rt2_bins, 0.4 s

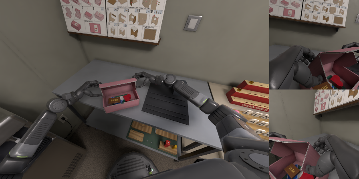R 536 -120 961, 0 84 -55, 88 26 39, 50, tips 15 15 124, 21 79 125, 4 79 126, -12 79 122, -28 81 109. L 516 110 961, 14 -82 -56, -91 11 -39, 50, tips 16 -15 124, 22 -79 126, 4 -80 126, -13 -79 121, -27 -82 109. Base. Head -12 44. Camera 92 -17 1381, 67 -15 -73, -21 -98 1

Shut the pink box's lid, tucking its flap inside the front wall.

0 124 128 121 129 122 128 126 128 128 128 128 128 128 128 128 127 128 128 128 128 128 128 124 128 121 127 123 128 129 128 128 128 127 129 127 128 128 127 128 128 128 128 128 128 128 128 128 128 128
